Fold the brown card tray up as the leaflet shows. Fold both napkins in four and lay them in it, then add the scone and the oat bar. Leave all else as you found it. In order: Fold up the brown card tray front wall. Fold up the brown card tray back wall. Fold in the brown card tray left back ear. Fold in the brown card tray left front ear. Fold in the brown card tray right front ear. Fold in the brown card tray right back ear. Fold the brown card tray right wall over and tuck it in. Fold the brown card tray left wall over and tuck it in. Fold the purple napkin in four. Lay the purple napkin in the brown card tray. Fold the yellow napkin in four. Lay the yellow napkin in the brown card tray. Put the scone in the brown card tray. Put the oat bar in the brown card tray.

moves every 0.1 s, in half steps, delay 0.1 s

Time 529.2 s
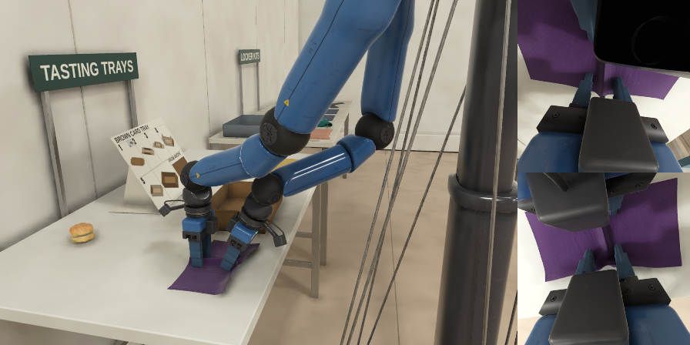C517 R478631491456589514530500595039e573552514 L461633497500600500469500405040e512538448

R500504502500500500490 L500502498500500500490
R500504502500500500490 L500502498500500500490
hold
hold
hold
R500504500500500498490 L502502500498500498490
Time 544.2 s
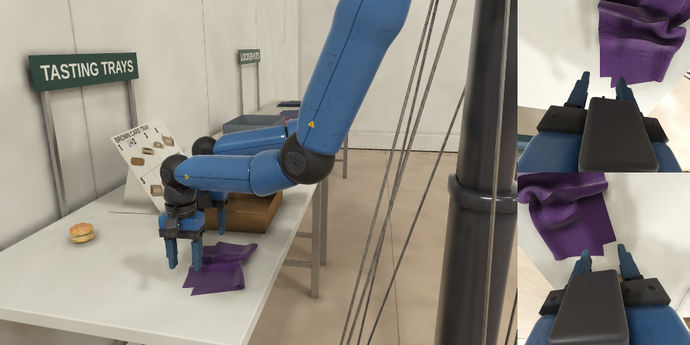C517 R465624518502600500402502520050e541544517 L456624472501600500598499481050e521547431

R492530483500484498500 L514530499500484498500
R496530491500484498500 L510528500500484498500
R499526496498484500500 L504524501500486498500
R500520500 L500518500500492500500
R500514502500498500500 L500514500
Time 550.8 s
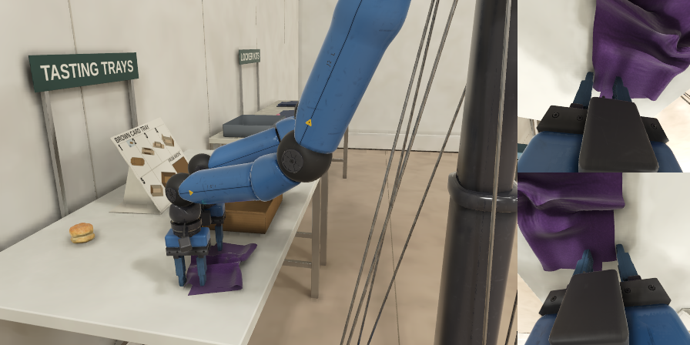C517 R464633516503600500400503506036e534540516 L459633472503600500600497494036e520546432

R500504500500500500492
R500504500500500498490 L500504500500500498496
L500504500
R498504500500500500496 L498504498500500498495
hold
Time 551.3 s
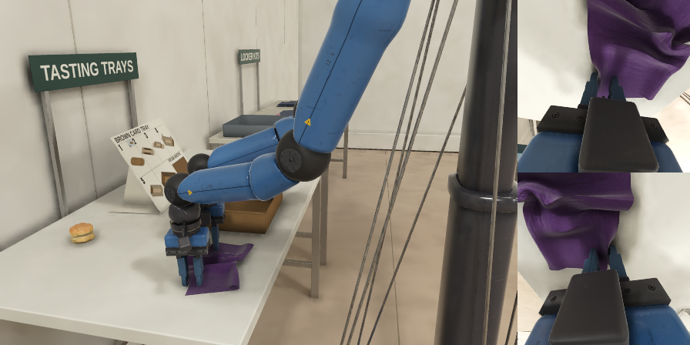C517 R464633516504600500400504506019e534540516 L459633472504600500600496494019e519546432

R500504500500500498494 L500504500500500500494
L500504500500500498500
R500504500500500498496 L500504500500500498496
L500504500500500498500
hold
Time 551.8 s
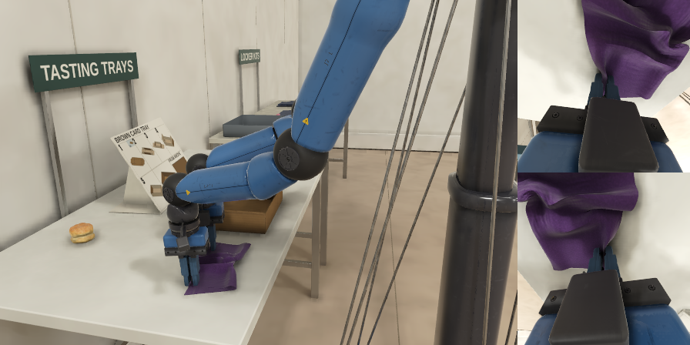C517 R464633516506600500400506506009e532539516 L458633472505600500600495494009e518545433

hold
R502506500500500498495 L502504498500500500495
R502506500500500498495 L502504498500500500495
hold
hold
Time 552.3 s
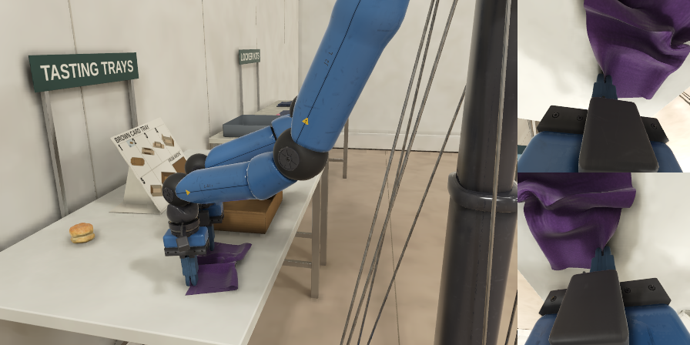C517 R464633516506600500400506506002e532539516 L458633472505600500600495494002e518545433

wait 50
R500496502498500500500 L500494498
R498484502498502502500 L497482497500502502500
R507470505502514508500 L490468490501512506500
R524460505502524510500 L486460483500524510500
R531448503501530512500 L483448479501530512500
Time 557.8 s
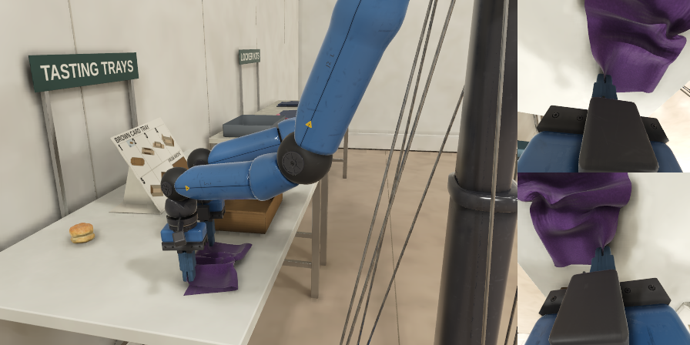C517 R466627517502600500401502515002e541544517 L456627470501600500599499484002e522547430

R534438505501530514500 L481440480503530514500
R535432502503530512500 L478434484503530514500
R533430499503530512500 L479430486503530512500
R529428494503528512500 L477428491505528511500
R528428490503528512500 L479428496506526511500
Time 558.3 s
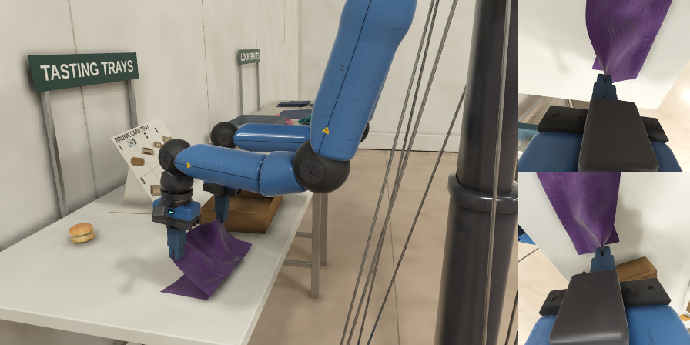C517 R474608517489599503410489542002e561551516 L451608466490599505590511458002e527549425

R528426486503526512500 L480428500506526511500
R529426483503526512500 L482428504506524511500
R528428479503526514500 L485428505506524509500
R526430478505524513500 L485430507506524509500
R523434476505524511500 L484434510508524510500
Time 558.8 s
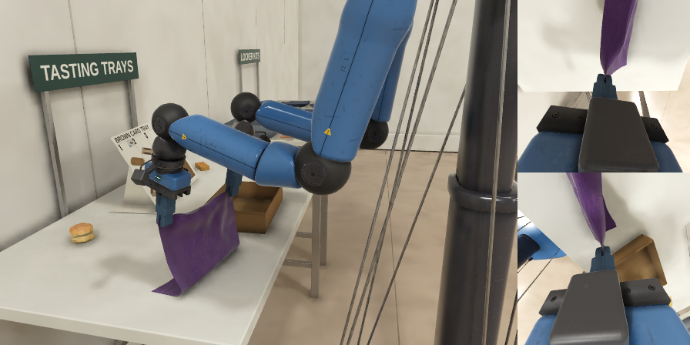C517 R482588512478597510425476561002e571552516 L446588467482597514576523439002e526549424

R523440474505524511500 L484440510508526510500
R521444475505524513500 L486446511508526508500
R521448475505522513500 L488450511510524508500
R521456473505522513500 L490456510510524508500
R520464471505522513500 L490462512510526508500
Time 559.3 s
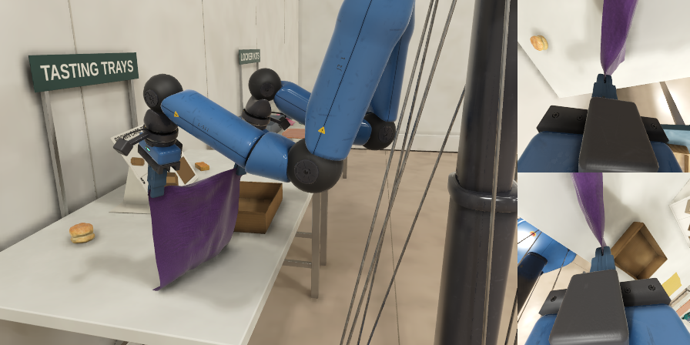C517 R488573505469593520444465575002e575553515 L442573470479594527557535425002e523548425

R518472471505522513500 L491472514510524506500
R515480474506520511500 L493480514510522506500
R509490484504512507500 L496490509507514503500
hold
hold
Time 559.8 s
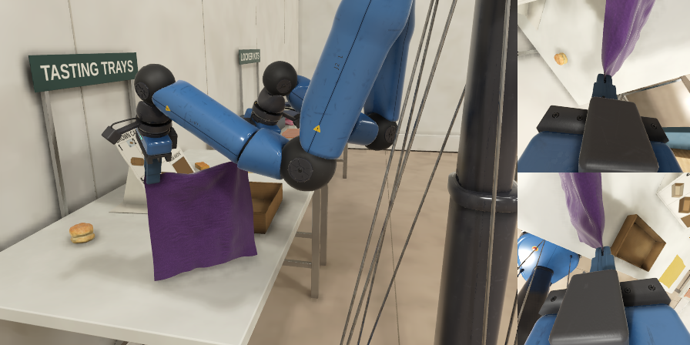C517 R491569499465589528458458580002e576553515 L440569472480591537543542420002e520548424

L500500500500500502500
hold
hold
hold
hold
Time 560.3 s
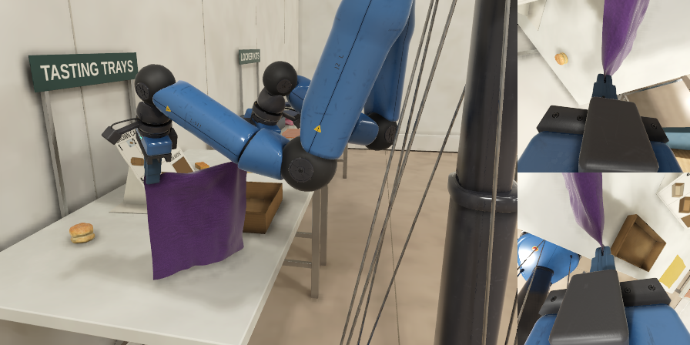C517 R491569500465589528458458580002e576553515 L440569472480591537542542420002e521548424

hold
hold
hold
hold
hold
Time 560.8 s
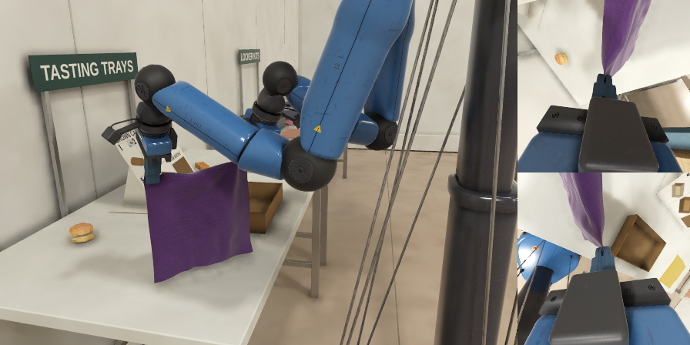C517 R491569500465589528457458580002e576553515 L440569472480591537542542420002e521548424

hold
hold
hold
hold
hold
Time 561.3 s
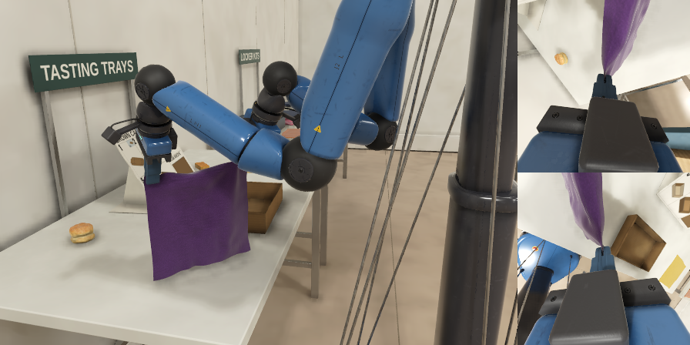C517 R491569500465589528457458580002e576553515 L440569472480591537543542420002e521548424

hold
hold
hold
hold
hold
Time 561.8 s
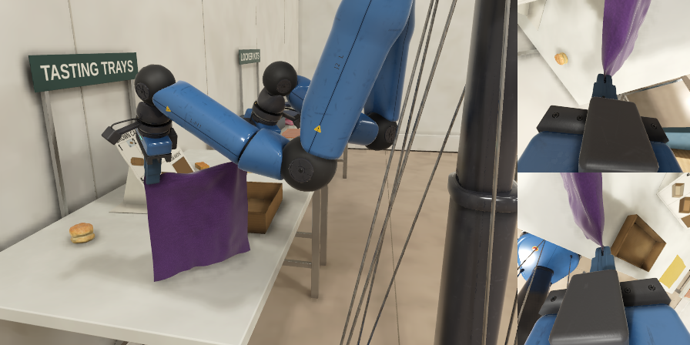C517 R491569500465589528457458580002e576553515 L440569472480591537543542420002e521548424

hold
hold
hold
hold
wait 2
R497506505502502498500 L495506505
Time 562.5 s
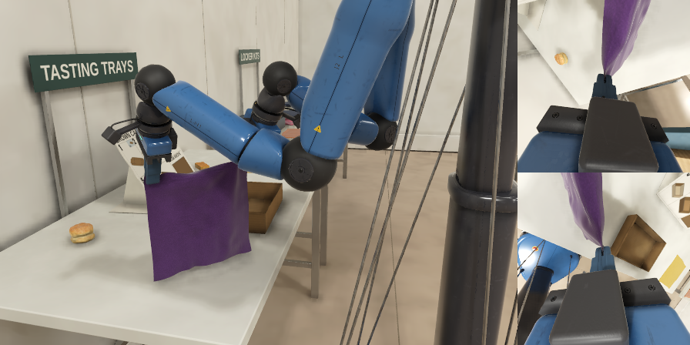C517 R491569500465589528457458580002e576553515 L440569472480591537543542420002e521548424

R492514512503502495500 L490512512
R486518521501502494500 L486518520498500498500
R482520529500504492500 L481522527
R479522533500504490500 L477522534498500498500
R475524536501504487500 L476524538495500497500
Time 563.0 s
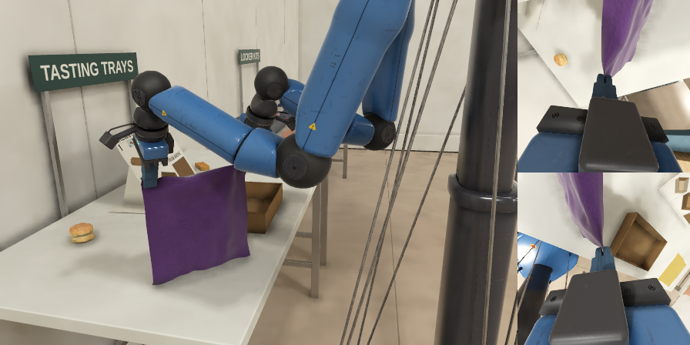C517 R488573505471591530457460581002e572552514 L437573477481591536543541419002e517546427

R474528539502506489500 L476528538495500497500
R476532538500504490500 L474532539496500499500
R476538540500504492500 L474536541496500499500
R477542542500504492500 L477540542
R477544542499502494500 L478544542498500498500
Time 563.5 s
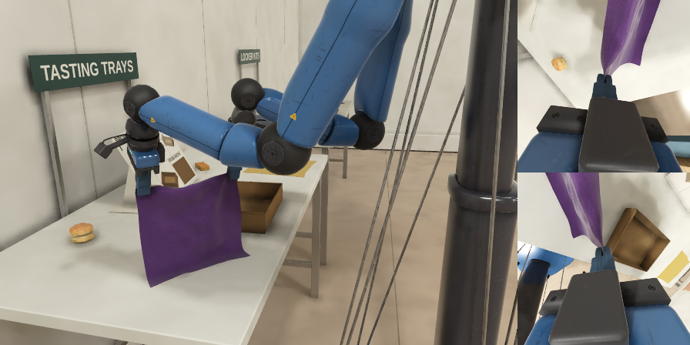C517 R481583516482593531457464582002e565551514 L429582488483593532544536418002e509541434

R477548544497500497500 L478548542496500499500
R477550544 L477550542
R479550544 L477552544
R480550539 L478550542
R481550535 L480548537
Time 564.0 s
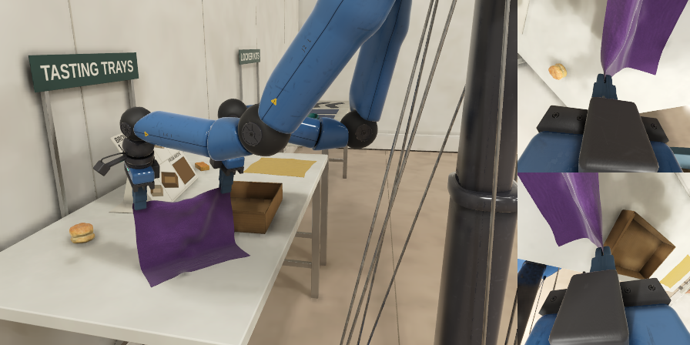C517 R474597528485594530456466583002e562551516 L423597500484594530544534417002e500533443

R484544530 L484544530
R489534523 L488536521
R494518511 L494518511
hold
hold
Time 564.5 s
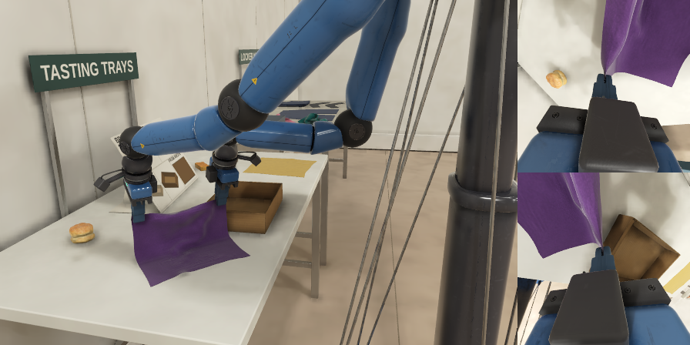C517 R471606534484594530456466583002e560550517 L420606507484594530544534417002e493525448

hold
hold
hold
hold
hold
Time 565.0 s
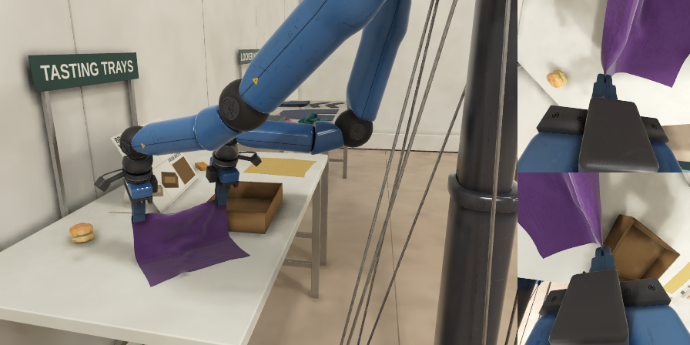C517 R471606534484594530456466583002e560551517 L420605507484594530544534417002e494525448

R505504493 L506504490
R509508484500498500500 L512508479
R515512474502498502500 L516512470502498500500
R517516466503498503500 L518518463504498501500
R520526463503498503500 L522526460505498503500
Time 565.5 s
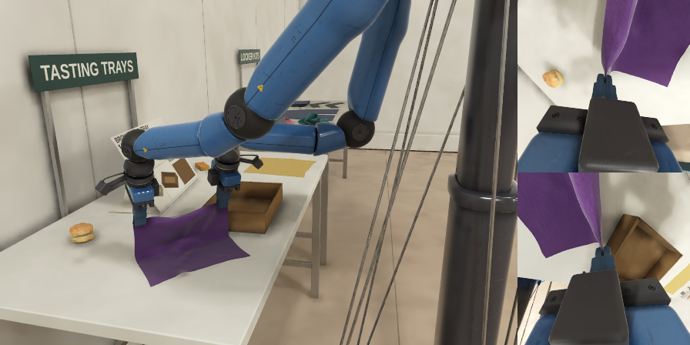C517 R473608530483594531455465582002e564551516 L422608502483594531545535418002e499532443

R520532463504498501500 L522532460505498503500
R520536463507498503500 L522538458505498503500
R520542463507498505500 L522540458507498505500
R518544463507498505500 L520544461507498505500
R519542465507498505500 L518544463507498505500
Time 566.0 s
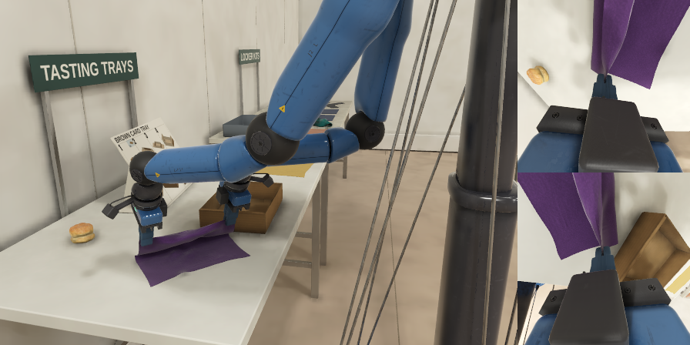C517 R479618519480591536455459579002e568552514 L428618490480591535545541421002e509541434

R517540467507498505500 L519542465507498505500
R516538472507498505500 L517538467509498504500
R513532477507500505500 L515532474509498504500
R510526481505498505500 L512526479507498505500
R506518489503498503500 L507518486
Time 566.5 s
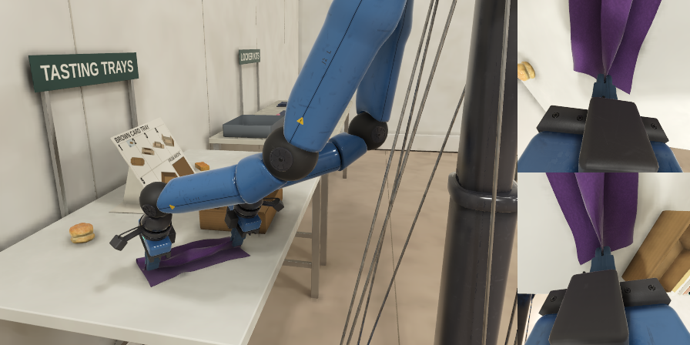C517 R483628511475587542456451575002e569552512 L433628482475587542545549425002e515545428

R503512495 L504512491
R502506498
L502502500
L502500500
hold
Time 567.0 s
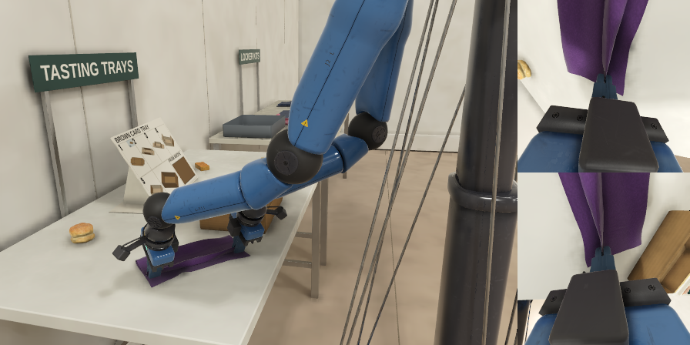C517 R483631510474587543456450575002e569552512 L434631480475587543545550425002e515545427

hold
hold
R500498500500500498516 L500498500500500500516
R500498500492498493500 L498496500493500495500
R500496498484498491528 L500496500484500491528
R500496500479500488500 L500496502479500488500
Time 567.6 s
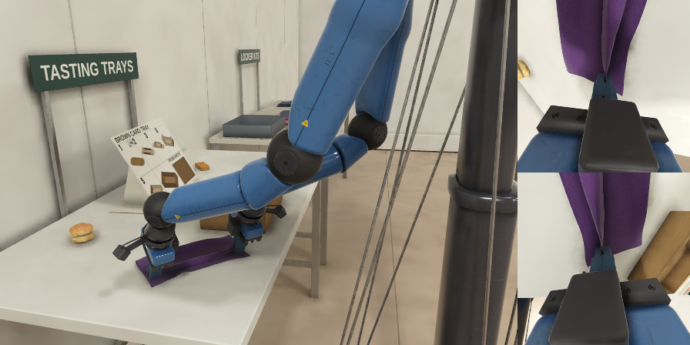C517 R483630510477589539454455576017e569552513 L433630480477589539546546424002e514544429

R500498500477500487500 L502498502477500487500
R500498500479500486500 L500498500479500486500
R500498500481500490500 L500500498481500488500
R500500498489500494500 L500498498488500492500
hold
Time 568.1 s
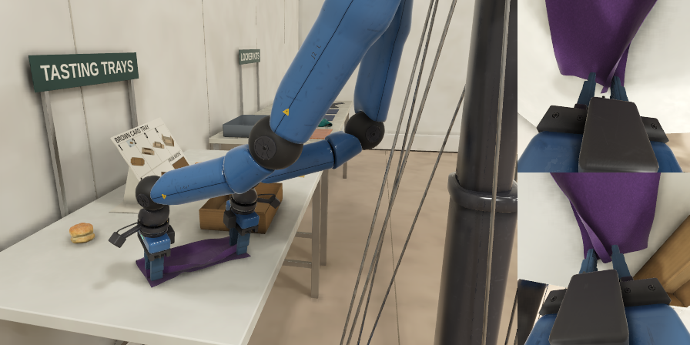C517 R483630510487597521450475583030e567552514 L434630480487597521549525417030e506539435

hold
hold
R500498500
hold
hold
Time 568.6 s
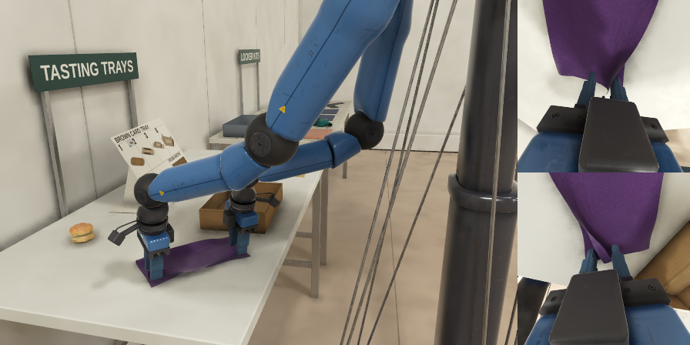C517 R484630510487597520450476583030e566552514 L434630480488597521550524417030e506539435

hold
hold
hold
hold
hold
R505498493 L505496493
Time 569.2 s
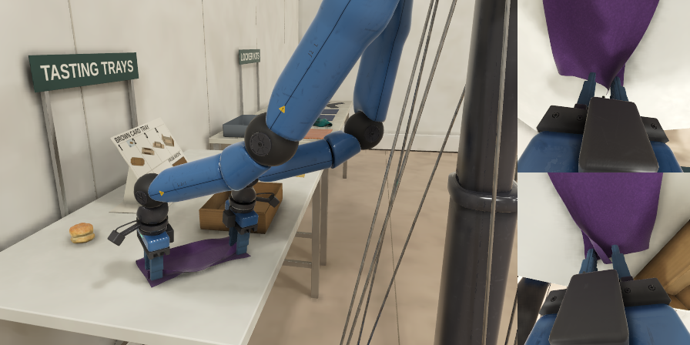C517 R483630510487597520450476583030e566552514 L434630480488597521550524417030e506539435

R507496486 L507492486
R511486483 L510486481
R510478481500498500500 L510476481500496500500
R507478486498486498500 L509474486500486498500
R504482491493474497503 L507472492499474496503
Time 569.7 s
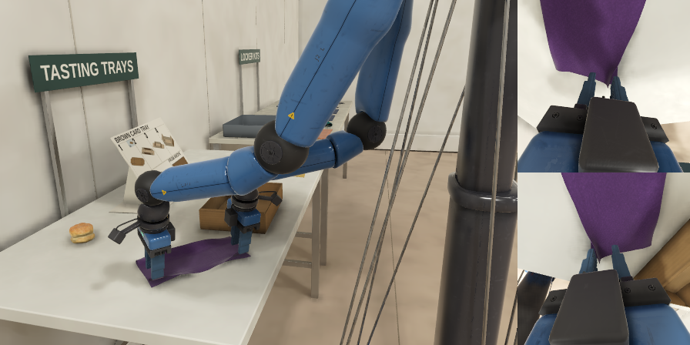C517 R485627506487597520448476582030e569552514 L436626476487597520552524418030e512543431

R501480494491468496500 L510472500499468496500
R499478496493466495507 L518474506499468494507
R498478502493468497500 L528482514497468495500
R495480507491468498504 L537490520497468495511
R491484514491466496500 L544494525499468494500
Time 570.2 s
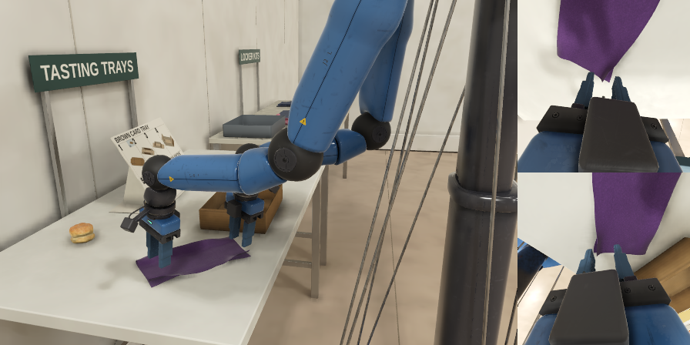C517 R485621505486599509425483564041e572552515 L441620477487598515575520437041e518546431

R486490521493466495504 L545496527499468496504
R483494526493468497500 L547500528499468494500
R483498526493468497504 L548500530499466494504
R483500526493468497500 L550502530499466494500
R484500528491468498504 L550504532499468494504
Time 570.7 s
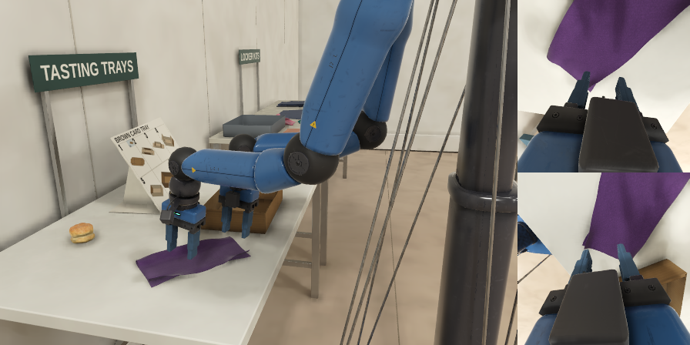C517 R481619511488599497408490538049e567552516 L454619485487599509592515464049e525548432

R486500528491466496500 L550504532499468494500
R484502528493466495504 L550504532499468496504
R484504528493468497500 L548506532499468496500
R486504528493468497504 L548508532499468494504
R487504525493468497500 L546510531499468494500
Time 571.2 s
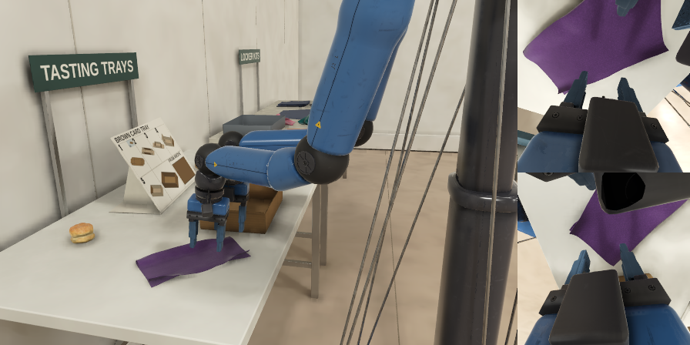C517 R477620519494599486400495508061e558550519 L468620494489599504599511493061e528548435

R487504525493466497503 L542510532499468494503
R489506525493466497500 L538512533501468494500
R490508521491468496500 L535514529501466494500
R493512514491468496500 L532514526499466494500
R496516509493468497500 L528512527499468494500
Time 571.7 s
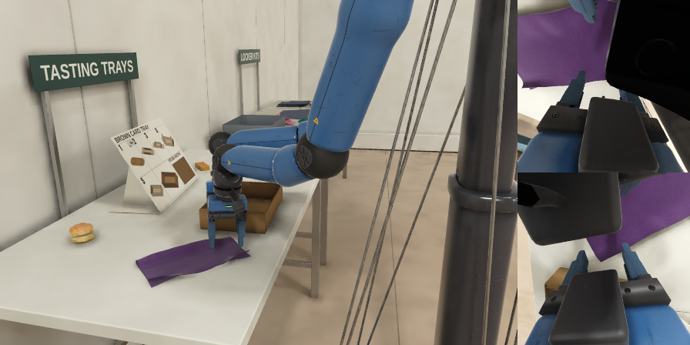C517 R474622526503597478403498476064e547546524 L479624503494600501597506525064e529546441

R500516502493468497500 L524510523499468496500
R502514500493470497500 L522510518499470496500
R502508500496480499500 L512506510499482496500
hold
hold
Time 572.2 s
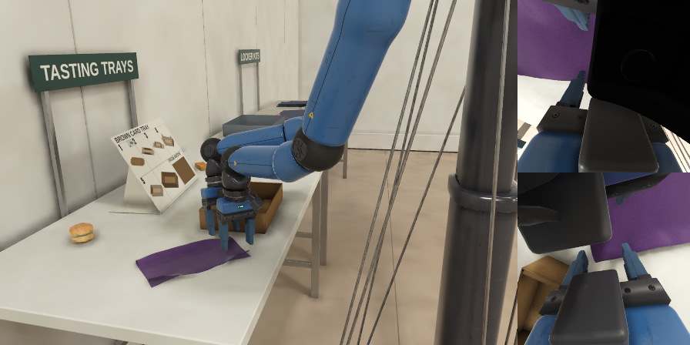C517 R474626526511596474412497453064e541544525 L484627507498600498588503547064e528545445

L502498500
R500502500 L502500500
R500514500 L500512498
R500524500 L500526498
R498524500 L500526498
